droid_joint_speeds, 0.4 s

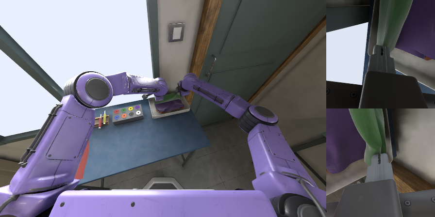R joints 79 26 94 67 -95 -69 -40, 708 -120 93, 48 13 -87, 84 22 50, 2. L joints 113 -7 33 68 -59 -51 6, 665 44 93, 48 13 -87, -84 -22 -50, 2. Torso joints 743. Base. Head 0 52. Camera 125 0 652, 62 0 -79, 0 -100 0

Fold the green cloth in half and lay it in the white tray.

[-0.10, 0.17, -0.01, 0.29, -0.18, 0.05, 0.15, 0.99, 0.05, -0.11, -0.11, 0.19, -0.13, 0.14, 0.26, 0.99, -0.001, 0.000, 0.000, 0.000, 0.00, 0.00]
